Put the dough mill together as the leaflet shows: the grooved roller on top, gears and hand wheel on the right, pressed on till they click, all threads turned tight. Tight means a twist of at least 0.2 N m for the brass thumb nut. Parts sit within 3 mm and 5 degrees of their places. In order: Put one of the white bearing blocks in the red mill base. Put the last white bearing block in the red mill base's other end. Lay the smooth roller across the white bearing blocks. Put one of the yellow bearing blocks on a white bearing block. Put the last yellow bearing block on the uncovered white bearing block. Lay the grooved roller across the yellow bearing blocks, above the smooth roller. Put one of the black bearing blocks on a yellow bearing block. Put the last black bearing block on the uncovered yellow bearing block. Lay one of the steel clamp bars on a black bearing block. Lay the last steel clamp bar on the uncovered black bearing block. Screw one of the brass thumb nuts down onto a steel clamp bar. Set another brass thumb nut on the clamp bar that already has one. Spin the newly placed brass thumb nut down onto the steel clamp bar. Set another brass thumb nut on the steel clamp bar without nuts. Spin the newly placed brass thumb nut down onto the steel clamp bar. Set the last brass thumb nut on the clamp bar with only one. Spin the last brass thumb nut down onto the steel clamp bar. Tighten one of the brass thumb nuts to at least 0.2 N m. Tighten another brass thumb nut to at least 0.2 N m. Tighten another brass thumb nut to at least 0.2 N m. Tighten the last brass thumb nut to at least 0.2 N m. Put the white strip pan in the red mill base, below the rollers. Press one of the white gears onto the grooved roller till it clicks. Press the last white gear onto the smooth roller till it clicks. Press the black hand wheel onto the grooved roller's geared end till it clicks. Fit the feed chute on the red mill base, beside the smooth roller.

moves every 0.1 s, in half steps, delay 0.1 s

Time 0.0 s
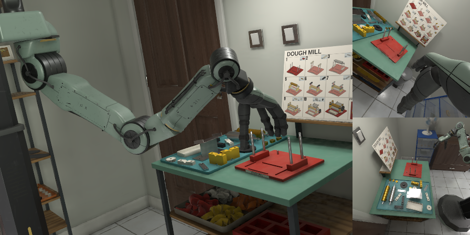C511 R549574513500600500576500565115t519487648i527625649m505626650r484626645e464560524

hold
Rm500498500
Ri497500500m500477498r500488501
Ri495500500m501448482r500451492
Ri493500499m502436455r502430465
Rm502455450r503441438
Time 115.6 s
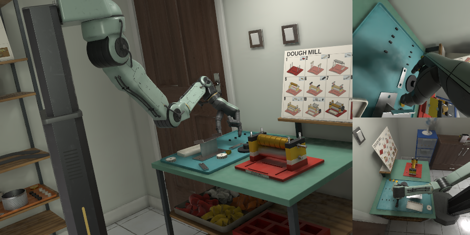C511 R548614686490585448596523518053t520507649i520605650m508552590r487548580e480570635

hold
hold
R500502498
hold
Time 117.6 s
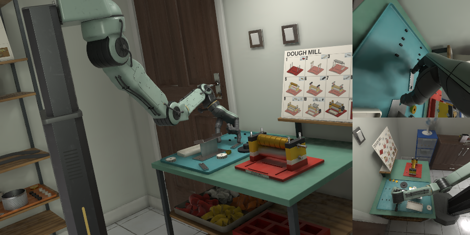C511 R546622691490585449595523519052t520507649i518604650m508552590r487548580e480568637

R502478500i501501500
R500474498
R500478500
R500484500
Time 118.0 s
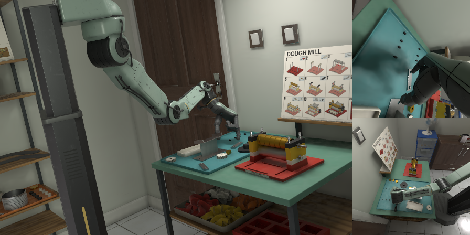C511 R546617692490586449595523520053t519507649i520605650m508552590r487548580e480568638

hold
hold
hold
Rt500499500i500501500
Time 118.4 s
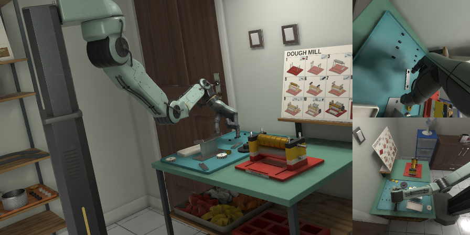C511 R546616692490585449595523520053t519507649i520606650m508552590r487548580e480568638

Rt500495500i499506500
Rt500488500i500512500
Rt501488500i500513499
Rt501489499i501512498
Rt500491498
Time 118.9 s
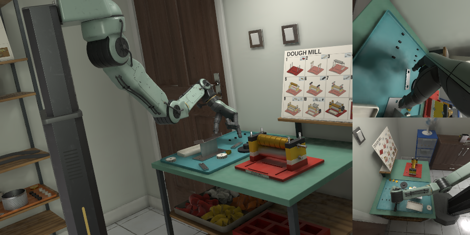C511 R546616692490585449595523520074t520494649i520621649m508552590r487548580e480567638

Ri500505499
hold
Rt500498500
Ri500499500
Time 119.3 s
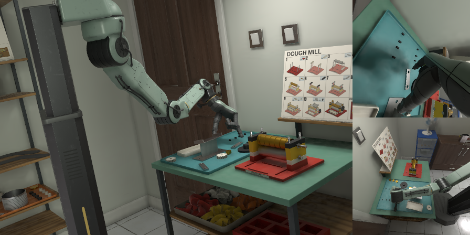C511 R546616692490585449595523520083t520487647i520626648m508552590r487548580e480567638

R500496500t500510502i500491502
R500490500t500514502i500488502
R502484498502504500500t500515501i500488501
R502480496504508498500t500510500i500489500
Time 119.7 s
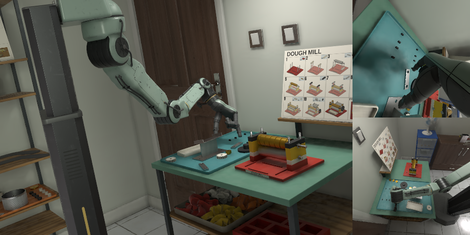C511 R546614692489586450595523519063t520500649i520613650m508552590r487548580e480567638

R505482494506510497500t500508500i500490500
R505490494508514497500t500508499i500490497
R507496493508516497500t500509494i500490491
R507500493510518497500t500510488i501490485
